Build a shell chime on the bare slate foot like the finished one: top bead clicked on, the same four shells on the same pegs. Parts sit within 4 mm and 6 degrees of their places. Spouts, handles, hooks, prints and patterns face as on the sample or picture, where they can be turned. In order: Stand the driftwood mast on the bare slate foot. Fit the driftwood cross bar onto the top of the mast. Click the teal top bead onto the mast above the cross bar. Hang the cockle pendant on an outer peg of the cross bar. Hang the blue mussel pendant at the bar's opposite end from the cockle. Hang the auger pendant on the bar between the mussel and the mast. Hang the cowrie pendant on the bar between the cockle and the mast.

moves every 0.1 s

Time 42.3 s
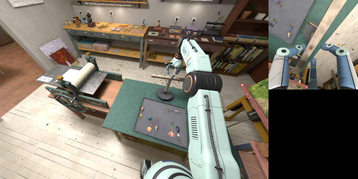C550 R582624395499600494523506597049t500467647i529517647m472517646e569566313

R500500500m499500500
Rt500501500i499499500m500499500
R499495497500500499500t500505500i496497500m504497500
R496488493499501499500t500505500m504498500
R490485485498504499500t500505500i495498500m504498500
R484487476497506499500t500503499i496498499m503498499
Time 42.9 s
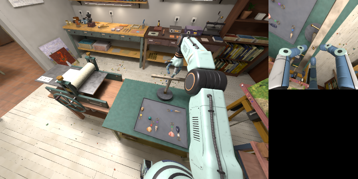C550 R579620391500600493526507596040t500473647i525514647m475514646e567559309

R478493469497506499500t500510497i488493496m512493496
R474504467498506499500t500504499i496497499m504498499
R473515467498506499500t500507498i491495497m508495497
R472523466498506499500t500495502i505503502m495503502
R472528465499506499500
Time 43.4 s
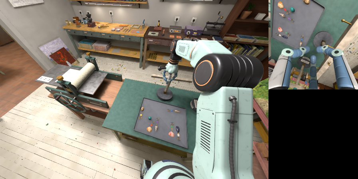C550 R566624374501599489537509592023t500480645i516509644m483510644e560538297

R473531465500506500500
R475533466500505500500
R477534467500505500500
R478535467501506500500
R478535466502506499500
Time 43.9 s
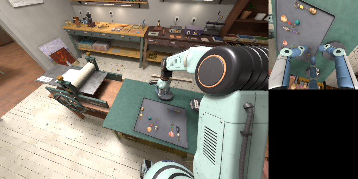C550 R552642355501600490547508588035t500474647i522513646m478513646e554530289

R478536465502505499500
R480535466502505500500
R481535467503506501500
R481536466503506501500
R483536468503506501500
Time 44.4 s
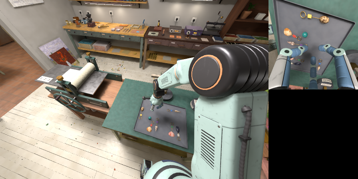C550 R541662336501600495557503582035t500474647i522513646m478513646e549529288

R485535472504505501500
R489530480503504501500
R494521489
R498512496
R499505499
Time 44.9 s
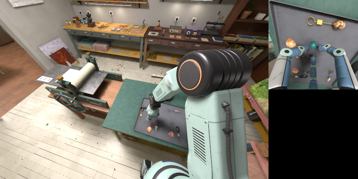C550 R536676327500600499562501579035t500474647i522513646m478513646e545533292

hold
hold
hold
R500505500
R500509500
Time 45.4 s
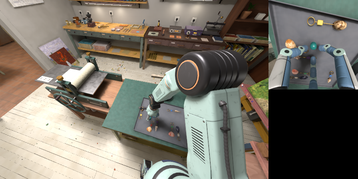C550 R536677327500600499562501579035t500474647i522513646m478513646e544534293

R500513500
R500515500
R500515499
R500512500
R500508500
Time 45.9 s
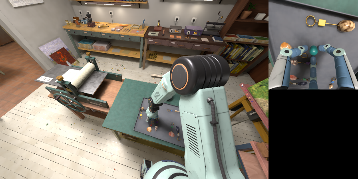C550 R536684327500600499562501579035t500474647i522513646m478513646e544540298

R500505500501500500500
R500503500
hold
hold
Rt500505500i496498500m503498501
hold
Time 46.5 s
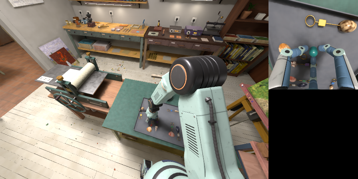C550 R536685327500600500562500579032t500477647i521512647m479512647e543541299

Rt500505500i496498500m504498500
Rt500505500i496498500m505497500
Rt500505500i496498500m505497500
Rt500505500i496498500m505497500
Rt500501499i499499499m502499499
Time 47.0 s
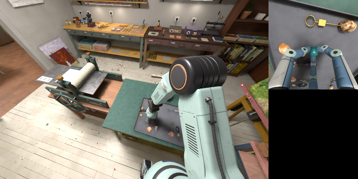C550 R536685327500600500562500579021t500483647i517510647m483510648e543541299

Rt500512494i485491492m515491491
Rt500522487i473484481m528484480
Rt500529481i465480471m535480471
Rt500528482m534481473
Rm533482473
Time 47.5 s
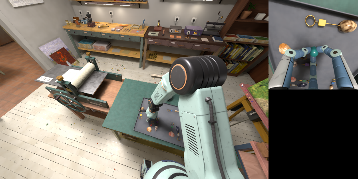C550 R536685327500600500562500579017t500485645i516509646m486508645e543541299

Rt500526483
hold
R500499500
R500497500
R500495500
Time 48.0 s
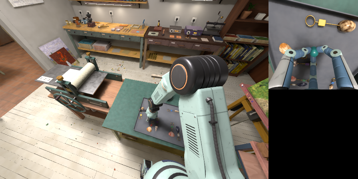C550 R536685327500600500562500579017t500485645i516509646m486508645e543540298

R500490500
R500486500
R500486500
R500488500
R500492500
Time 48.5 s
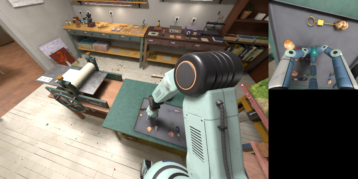C550 R536678327500600500562500579017t500485645i516509646m486508645e544535294

R500496500
Rt500526484i465479471m533483474
hold
hold
R502490503500503499500
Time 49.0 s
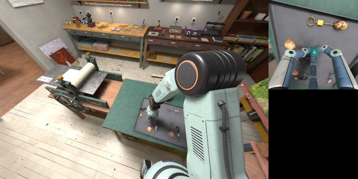C550 R536677327500600499562500578017t500485645i516509646m486508645e544535294

R504479508499506499500
R508468516499510499500
R512460524498514498500
R515457529497516498500
R516457531497516498500
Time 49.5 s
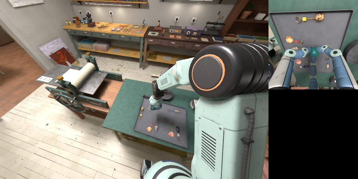C550 R542657338502600496579501562017t500485645i516509646m486508645e548528287

R517459532498516498500
R518459534499516498500
R519461534499515499500i465479470m534484474
R520462534499515499500
R521464534500516499500
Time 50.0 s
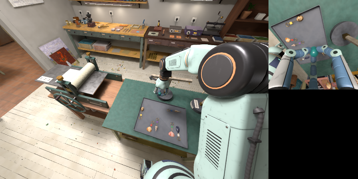C550 R552635357503600492593500536017t500485645i516509646m487509645e554527287

R523467535500516499500
R526469537501516500500
R529473537502516500500
R532477537502516500500
R533483537503516500500
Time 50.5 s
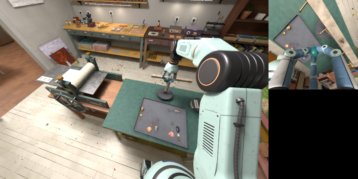C550 R568620377500600494600500506017t500485645i516508646m487509645e560536295

R534491536504516500500t501525484i464481470m532482474
R533498532504515500500
R524504523503510500500
R514506514502506499500
R506504506
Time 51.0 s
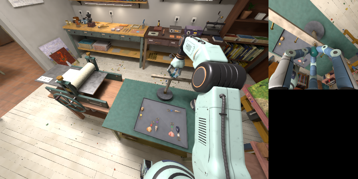C550 R581620390499600499599500486017t500485645i516509646m486508645e567550305

R502501502
R500499500501500500500
R500500500
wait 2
Rt501525484i464480469m533483474
Rt501525485
hold
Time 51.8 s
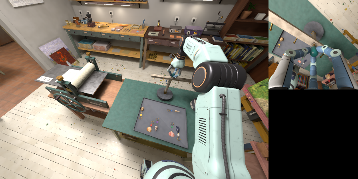C550 R581620390500600499599500485017t500485645i516509646m486509645e568550305

R499501502
R498501504499500500500
R498502505
R499504504
R499504503t501525485
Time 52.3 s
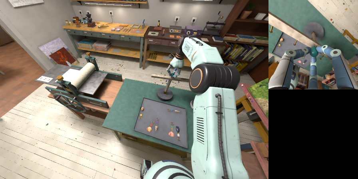C550 R580621392500600499599500485017t500485645i516509646m486509645e568553307

R499505501t501525485
R500505500t501525485i464481469
R500505501t501525485m533483475
R501506501t501525485
R501506501t501525485
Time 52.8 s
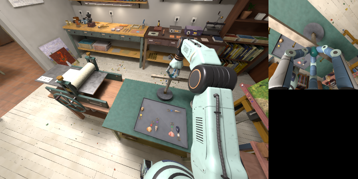C550 R580624392500600499599500485017t500485645i516509646m486508646e568554307

R500505501t501525485
R500505501t501525485
R500505501t501524485
R500506501t501524485
R500508500t501525485
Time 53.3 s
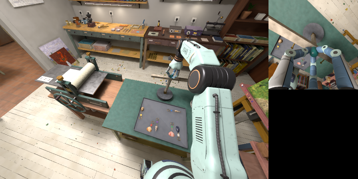C550 R580626393500600499599500485017t500485645i515509645m486508645e568555308

R500510500t501525485m533484475
R500501501t501524485
R500500501t500526483i466480473m533481473
hold
hold
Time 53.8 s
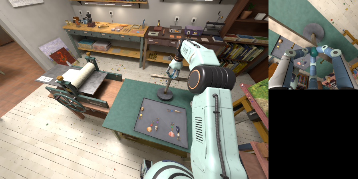C550 R580625393500600499599500485017t500485645i516509645m486508645e568555308

hold
hold
R500501499498500500500
R500501498497500501500
R499501498497500501500
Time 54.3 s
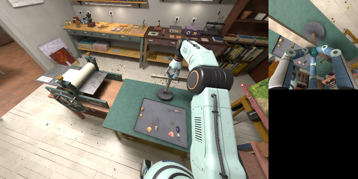C550 R580625392499600496599500486017t500485645i516509645m486508645e568557309

R500501498
hold
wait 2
Rt500514493i481489489m519490489
Rt500499500i499500500m501500500
Rt500498500i502501500m498501500
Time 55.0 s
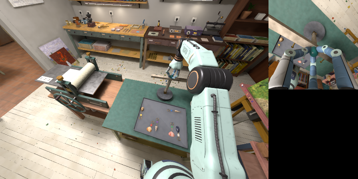C550 R580625392499600495599500486020t500483646i517510646m485509646e568557309

Rt500496500i503502500m497502500
Rt500490500i509505500m491505500
Rt500477500i518511500m481511500
Rt500482501i514508501m485509501
Ri508505500
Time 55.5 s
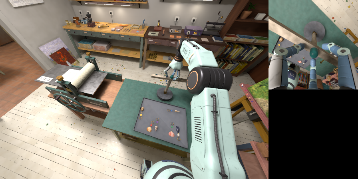C550 R580626392499600495599500486058t500463646i532519646m468518647e568557309

Ri502501500m497502500
hold
R499499500
R499498500
R500493500
R501484500
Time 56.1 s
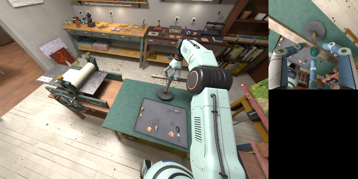C550 R580623392499600495599500486060t500462647i533519646m467519647e568557309

R500479500
R500480500
R500486500
R500494499
hold
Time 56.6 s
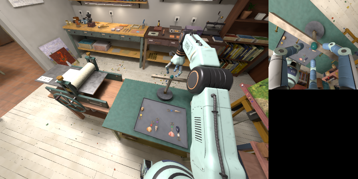C550 R580616392499600495599500486060t500462647i533519646m467519647e568557309

R500500500
hold
hold
Rt500498501i502501501m498501501
Rt500487503i511506503m489506503
Rt500473503i525514503m476514503
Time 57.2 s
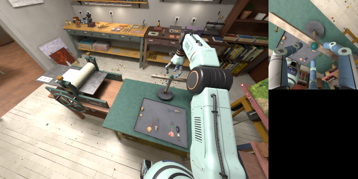C550 R580616392499600495599500486075t500454649i539522649m461522649e568557309

Rt500467501i531518501m469518500
Rt500472498i528516497m473516497
Rt500483497m483510496
Rt500489497
hold
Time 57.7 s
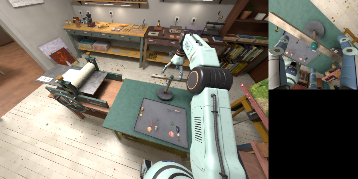C550 R580616392499600495599500486142t500418647i571541647m429541647e568557309

Rt500498499
Rt500501500 B498498500
B493494500
B485488500
B478481500
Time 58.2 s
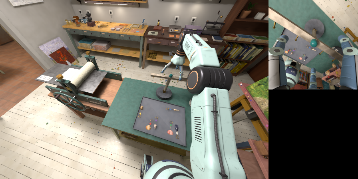C550 R580616391499600495599500486142t500418647i571541647m429541646e567557309

B471475500
B466472500
B462469500
B461467500
B460466500
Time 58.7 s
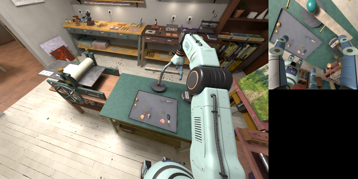C550 R580616392499600495599500486142t500418647i571541647m429541646e567557312

B461467500
B463468500
B467472500
B472477500
B479483500
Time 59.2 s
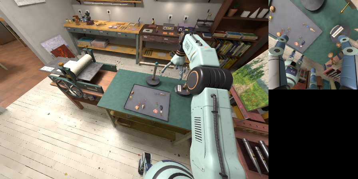C550 R580616392499600495599501486142t500418647i571541647m429541646e567557311

B487489500
B494495500
hold
hold
hold
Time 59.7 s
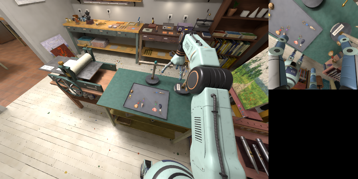C550 R580616392499600495599500486142t500418647i571541647m429541646e568557308

hold
hold
hold
hold
R496504500t500509500i492495500m509495500
R491508499499501500500t500512500i490494500m511494500
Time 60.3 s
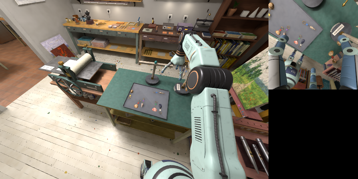C550 R579616392499600495599500486142t500420647i569540647m431540647e567557309

R484515499499502500500t500511500i490495500m510494500
R478521498499503500500t500508500i491495500m509494500
R474524496498504500500t500506500i490495500m510494500
R472526494498505500500t500505500i491495500m510494500
R470527492499505499500t500505500i491495500m510495500
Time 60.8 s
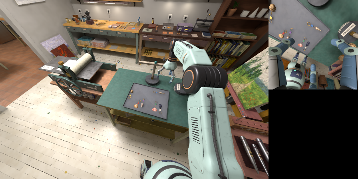C550 R569626390499600492598500480111t500435647i554532647m446531647e562555309

R471525490499505499500t500507500i491494500m510494500
R471525489500505499500t500508500i490494500m510494500
R472526489501505499500t500508499i490494499m510494497
R472525488501506500500t500508499i490494495m510494493
R472525488501506500500t500508500i490494491m510494489
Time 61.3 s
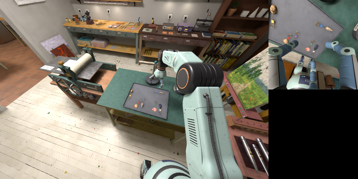C550 R551642384500600492595498469077t500447646i539522646m463521644e554551307

R473526488502506499500t500509500i488493487m511494489
R472527488503505499500t500512495i490494490m510494492
R472526489502505500500t500512491i490495494m510495496
R472526489502505500500t500512488i491495498m508495498
R472526489502505500500t500512491i495497500m505497500
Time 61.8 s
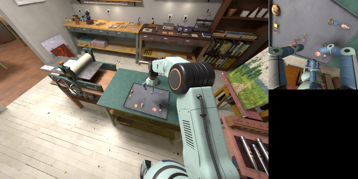C550 R536657377501600496591498459042t500464638i523513633m479512632e546550306

R473526488502505500500t500509494i496497500m504498500
R474527487502504500500t500507498i497498500
R474527487502503500500t500505499i498499500
R474526486501503500500t500505500
R475526486501504501500t500503500
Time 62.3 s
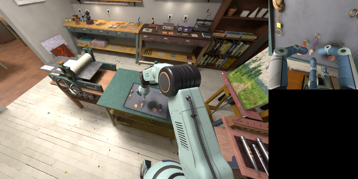C550 R521671370501600499588499452028t500476632i518510633m482510632e538553306

R479523487501503501500t500504499i497498498m503498498
R484519489501502500500t500502500i499500500m499500500
R489513493t500502499i497498499m503498499
R494509496500501501500t500500501i501501501m499501501
R498504498m499501501
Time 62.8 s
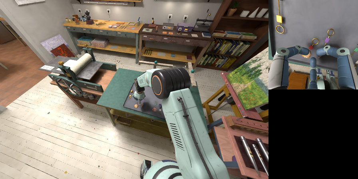C550 R514681365500600500586500449022t500479632i516509632m484509632e533556307

R500501499500500500500
hold
hold
hold
R498505500500502500500
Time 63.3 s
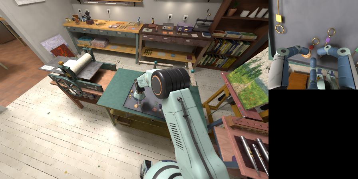C550 R513681365500600500586500449025t500479633i518510633m482510633e533557307

R497511499500504500500
R498515499500504500500
R499516499
R500514500
R500509500
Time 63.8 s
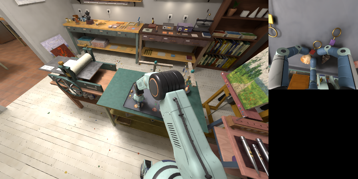C550 R513689365500600500583500445025t500479633i518510633m482510633e532562309

R500504500
R500501500
hold
hold
hold
R501500501t500506500i496497500m504497500
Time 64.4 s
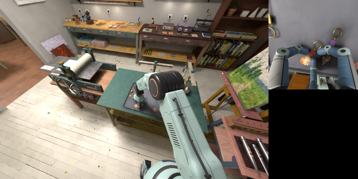C550 R513689365500600500583500445025t500479633i517510633m482510633e532562309

R501501501
Ri496497500m504497500
Rt500504500i495498500m505498500
Rt500503498i495497497m505498497
R500500500
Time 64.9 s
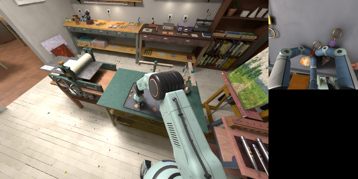C550 R513689365500600500583500445014t500485633i512507633m487508633e532562309

R500498500t500504497i495497496m506496496
R500495500t500505497i494497496
R500490500m507496496
R500486500t500506496i493496495m508495495
R500486500i492496495m508495494
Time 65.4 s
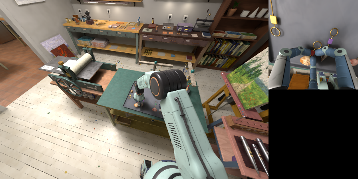C550 R513685365500600500583500445014t500485633i512507632m487508633e532559308

R500488500t500507496i492495495m509494494
R500492500i491495494m510494493
R500496499t500508495i490494493
R500498500m511493492
Rt500509494i489494492m512493491
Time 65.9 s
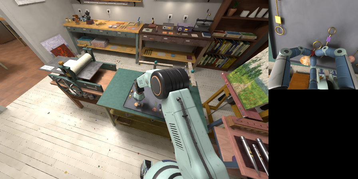C550 R513681365500600500583500445013t500485633i512507633m487507633e532557307

hold
Rm511493492
R501499500i490494493
R505496503502499501500t500508495
R510491508504498501500
R519484516508497502500
R528481520512496502500
